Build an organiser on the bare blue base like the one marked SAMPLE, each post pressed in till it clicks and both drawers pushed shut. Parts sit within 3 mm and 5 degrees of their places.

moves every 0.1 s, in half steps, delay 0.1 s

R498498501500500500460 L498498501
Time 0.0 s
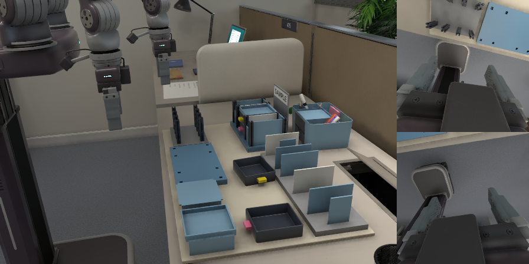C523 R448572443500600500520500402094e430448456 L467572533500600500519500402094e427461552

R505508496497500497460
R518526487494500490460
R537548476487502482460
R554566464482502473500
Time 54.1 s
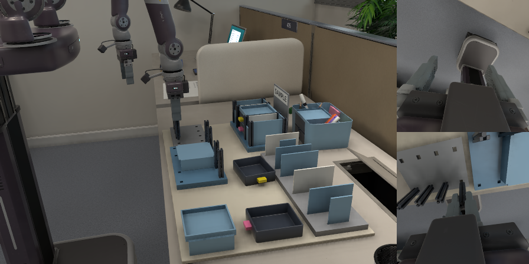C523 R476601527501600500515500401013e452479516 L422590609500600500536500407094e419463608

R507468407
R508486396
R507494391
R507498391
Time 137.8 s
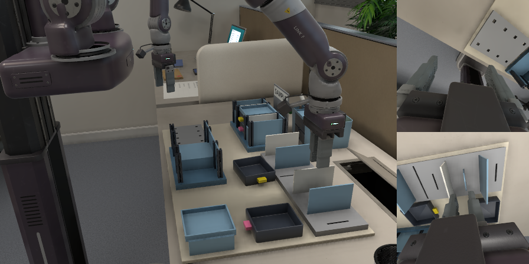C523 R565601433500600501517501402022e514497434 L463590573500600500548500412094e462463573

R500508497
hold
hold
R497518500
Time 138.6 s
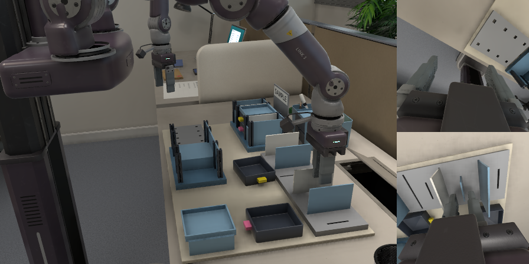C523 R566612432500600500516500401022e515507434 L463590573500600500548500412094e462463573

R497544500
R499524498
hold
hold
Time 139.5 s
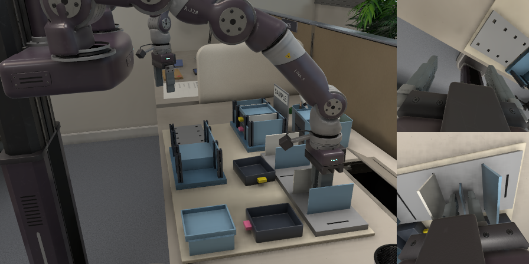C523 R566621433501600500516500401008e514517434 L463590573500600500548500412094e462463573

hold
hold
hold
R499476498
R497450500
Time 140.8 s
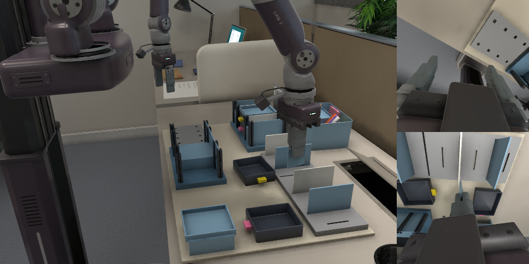C523 R550596439501600500544500410002e509484437 L463590573500600500548500412094e462463573

R423488530500462500500
R424488528500460503500
R424488528500462503500
R425490530500462500500
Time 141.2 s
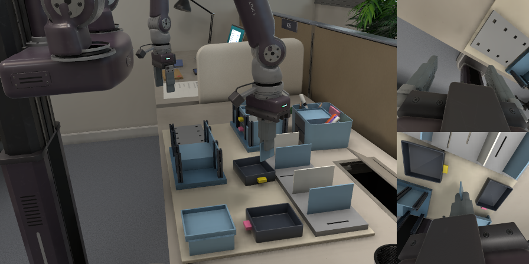C523 R534594446501600500568499426002e503475442 L463590573500600500548500412094e462463573

R425490530500462500500
R424488528501462502500
R424488528501462502500
R424490528500462500500
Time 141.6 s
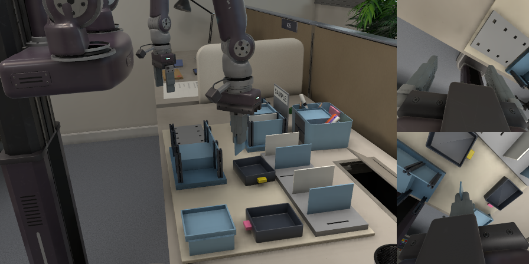C523 R518592452501600500585499448002e497469447 L463590573500600500548500412094e462463573

R424490528498462501500
R427488529501462502500
R427488529501462502500
R426490527500462500500
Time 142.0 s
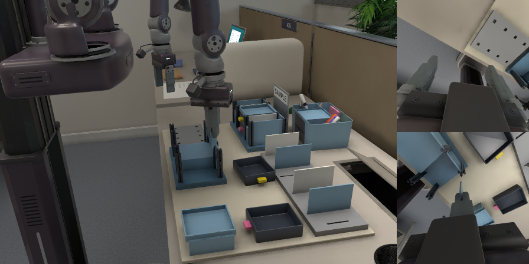C523 R502590459501600500597499474002e490464453 L463590573500600500548500412094e462463573

R426490527500462500500
R426490527500462500500
R429498527498464501500
R437510525501468502500
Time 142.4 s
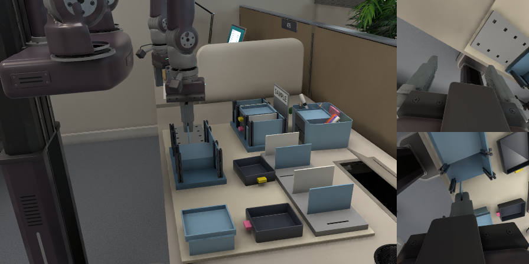C523 R487588465501600500600499502002e482461461 L463590573500600500548500412094e462463573

R461528516501480502500
R483540504501490502500
R494528500
R499510498
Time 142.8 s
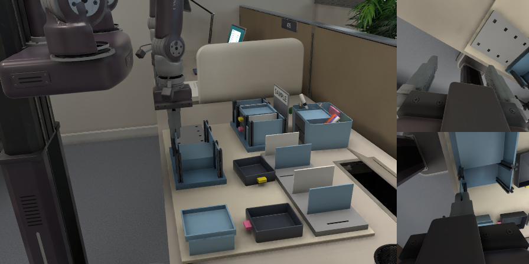C523 R479594468500600500599500516002e480466468 L463590573500600499548500412094e462463573

hold
hold
R500504497
R500510497
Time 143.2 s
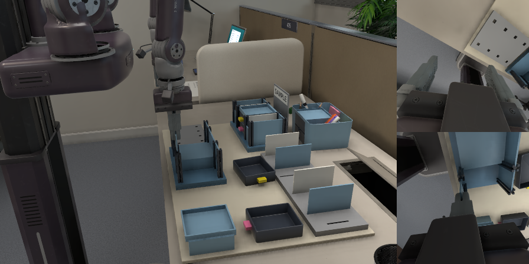C523 R479595468500600500599500516002e480468469 L463590573500600499548500412094e462463573

R500514497
R499516498
R499532498
R499552498
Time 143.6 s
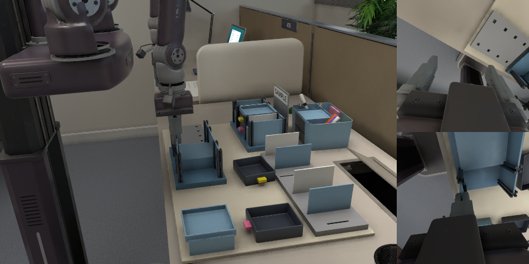C523 R480599468500600500599500516002e481471470 L463590573500600499548500412094e462463573

R499570498
R499576498
R499562498
R499540498
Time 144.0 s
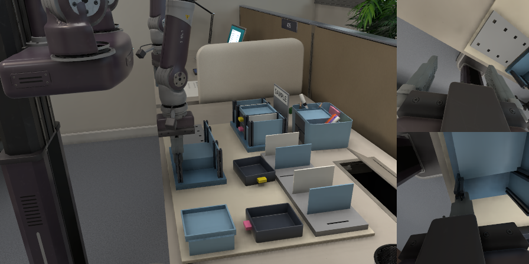C523 R480614468500600500599500516002e485485473 L463590573500600500548500412094e462463573

R497518497
hold
hold
hold
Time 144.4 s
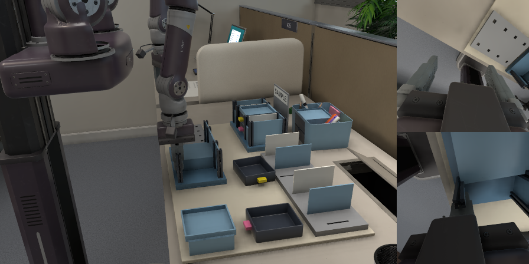C523 R479617468500600500599500516002e486491473 L463590573500600499548500412094e462463573

R499500498500500500520
hold
hold
hold
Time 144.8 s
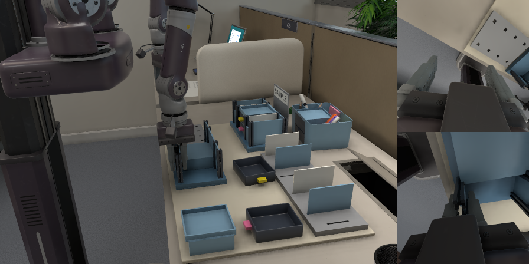C523 R479618468500600500599500516022e486491474 L463590573500600499548500412094e462463573

hold
hold
R500478497
R500452497
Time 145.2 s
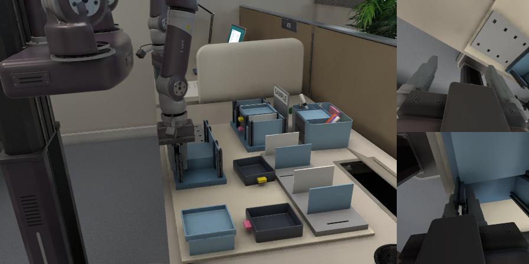C523 R479617468500600500599500516022e486491474 L463590573500600499548500412094e462463573

R507426499500506500500
R516416500500512500500
R535428501500522500500
R555452503500532500500
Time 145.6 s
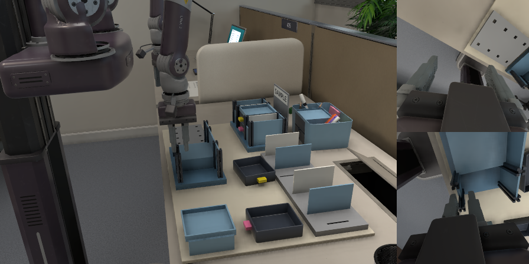C523 R482602469501600501600499510022e484477470 L463590573500600499548500412094e462463573

R565476505498538501500e524480482
R566492506500538500500
R565498505500536500500
R564498503500536500500
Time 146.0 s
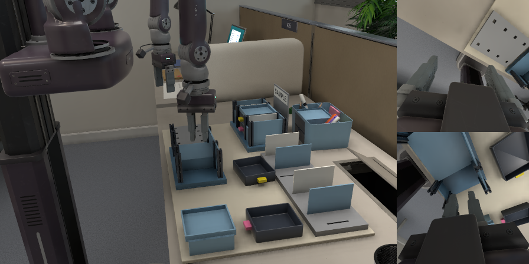C523 R497597470500600500598500482022e488471466 L463590573500600499548500412094e462463573

R564498503500538500500
R564498503500538497500
R565498505500536497500
R563498506500536500500
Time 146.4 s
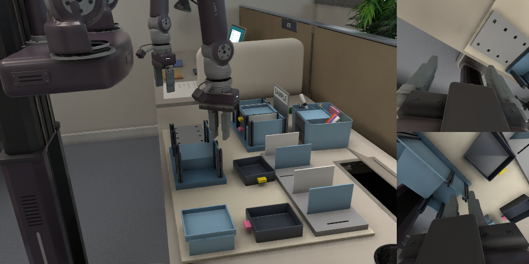C523 R511597471500600500590500456022e494472463 L463590573500600499548500412094e462463573

R564498503500536500500
R565498505502536499500
R565498505502538499500
R565496505500538497500
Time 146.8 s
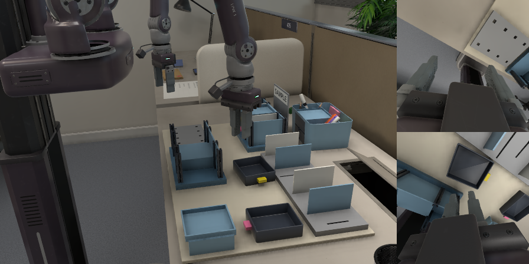C523 R525597472500600501574500433022e498475461 L463590573500600499548500412094e462463573

R565496505499536498500
R565498505500536500500
R564498503502538499500
R564498503502536499500
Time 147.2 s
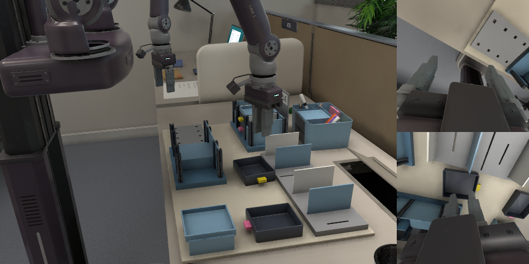C523 R539597474500600500553500415022e503480460 L463590573500600499548500412094e462463573

R564498503500536500500
R562500505499536498500
R561510506500534497500
R555522505500532497500
